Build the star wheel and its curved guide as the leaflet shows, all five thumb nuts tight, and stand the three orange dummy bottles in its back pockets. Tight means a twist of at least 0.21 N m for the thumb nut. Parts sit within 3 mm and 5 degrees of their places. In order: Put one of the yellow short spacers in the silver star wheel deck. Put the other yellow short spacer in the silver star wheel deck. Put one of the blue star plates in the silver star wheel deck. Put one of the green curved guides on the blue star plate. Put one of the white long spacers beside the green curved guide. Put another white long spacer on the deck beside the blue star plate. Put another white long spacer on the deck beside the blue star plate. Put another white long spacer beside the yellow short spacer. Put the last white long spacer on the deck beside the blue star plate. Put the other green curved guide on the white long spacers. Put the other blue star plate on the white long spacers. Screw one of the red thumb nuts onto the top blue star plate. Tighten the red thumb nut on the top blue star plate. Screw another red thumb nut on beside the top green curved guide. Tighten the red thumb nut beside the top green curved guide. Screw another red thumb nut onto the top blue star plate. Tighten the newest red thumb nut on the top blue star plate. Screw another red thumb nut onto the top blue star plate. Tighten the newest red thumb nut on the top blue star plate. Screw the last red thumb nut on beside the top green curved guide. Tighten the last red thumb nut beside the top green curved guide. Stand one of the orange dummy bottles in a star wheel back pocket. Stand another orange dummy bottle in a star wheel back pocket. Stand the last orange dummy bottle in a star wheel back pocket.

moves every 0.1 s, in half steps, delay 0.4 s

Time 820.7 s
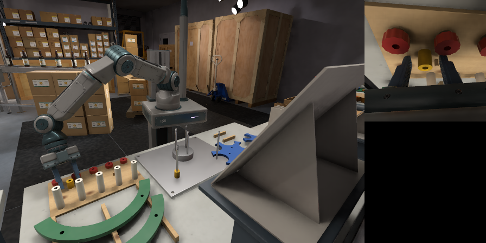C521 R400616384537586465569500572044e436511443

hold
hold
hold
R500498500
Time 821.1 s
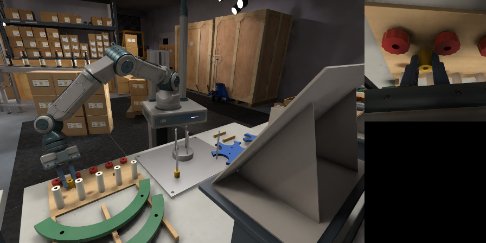C521 R400616384537586465569500572020e436511443

R500486500
R500470500
R504460502500498500500
R520454509500488500500
R543456516502474501500
R575460527502460501500
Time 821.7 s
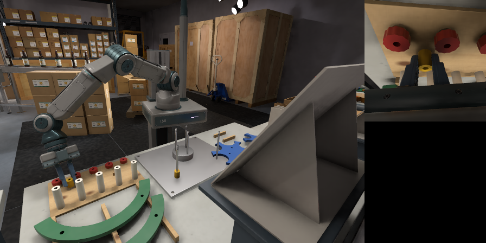C521 R400614384537586465569500572020e436509443

R600464536500452500500e554446505
R617468543500448500500
R624474546501444498500
R626478547503444499500
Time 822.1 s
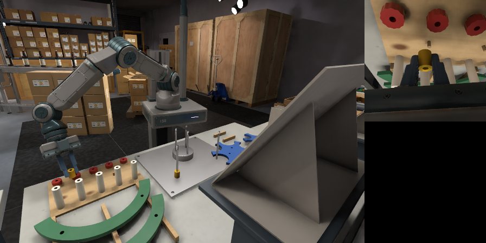C521 R404604386540586468563500578020e440502445

R624480546503444499500
R624480546500444500500
R624480546500444500500
R623480548500444500500
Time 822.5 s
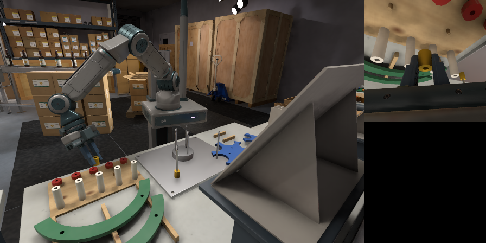C521 R426596393548586483532501595020e451490446

R624480546503444499500
R622480545503444499500
R620480544500444500500e569470527
R618480545500444500500
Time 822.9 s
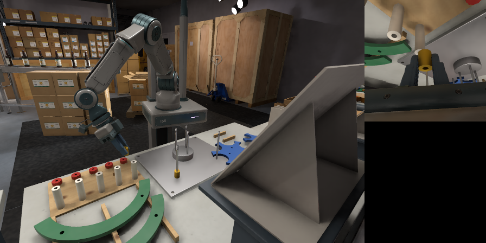C521 R451590403551586502494501600020e464480450

R619480546500444500500
R618480543502444501500
R617478543500446500500
R617478543501446498500
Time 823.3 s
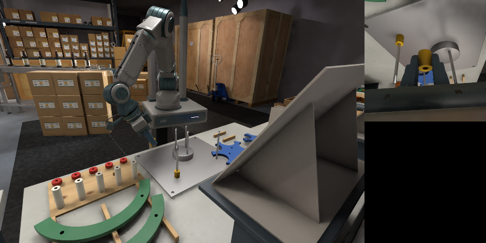C521 R476584412546586522457500590020e478473456

R617480543501446498500
R617482541500444500500
R617486541500446500500
R614492539500448500500
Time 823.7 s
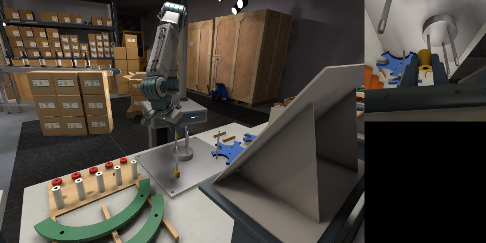C521 R500578420534586538425500567020e490468462

R602502536503452499500
R578520526503460499500
R551534517500470500500
R525534508498484499500
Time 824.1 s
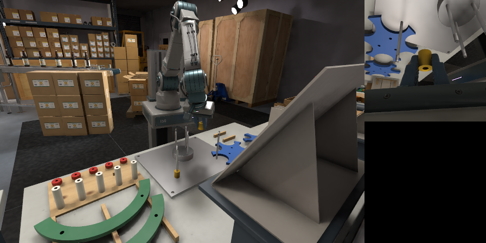C521 R523573429517586548406501533020e501466468

R509524504
hold
hold
R498508499
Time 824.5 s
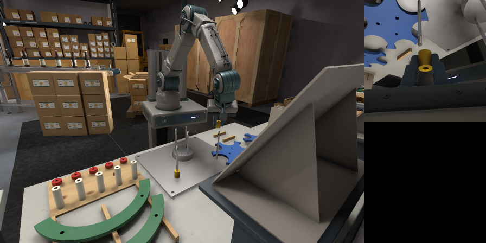C521 R540575435503586551400500505020e510470468

hold
hold
hold
hold
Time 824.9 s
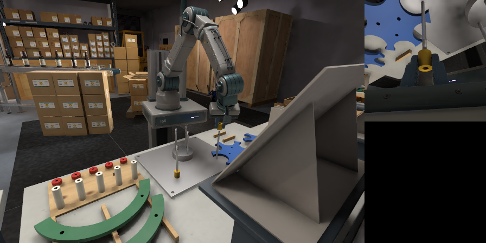C521 R541577435502586551400501503020e511471467

R500512500502500501500
R499516502
R499518502
R500518500
R500518500
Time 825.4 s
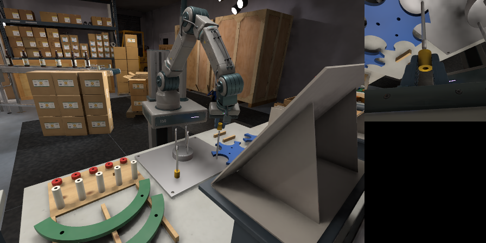C521 R541577435502586551400501503020e511471467

R500520500
R500518500
R500518500
R500520500
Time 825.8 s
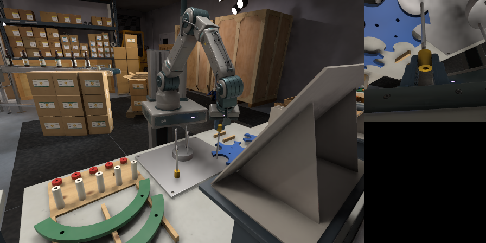C521 R541579435502586552400501503020e512472466

R500520500
R500520500
R500518500
R500520500
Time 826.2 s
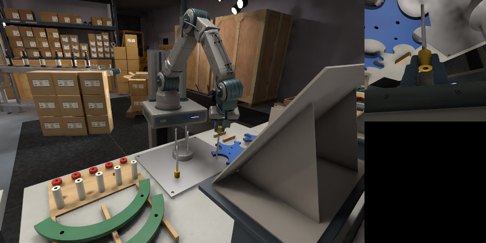C521 R541581435502586552400501503020e512473465

R500518500
hold
R500510500
hold
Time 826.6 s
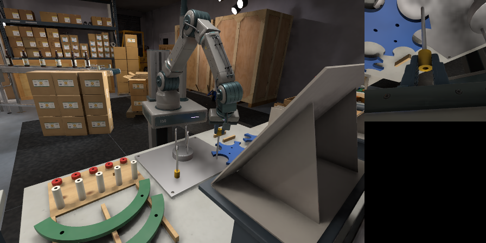C521 R541583435502586552400501503020e513474464

hold
R500518500
R497530501
R497548501
R500560500
R500568500
